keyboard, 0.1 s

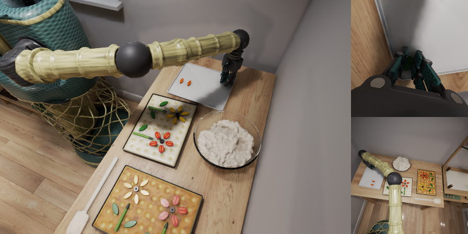R 237 778 748, -6 100 -5, -62 0 78, 19. Camera 802, -3 83 56, 100 4 0

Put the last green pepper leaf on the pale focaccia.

> x2
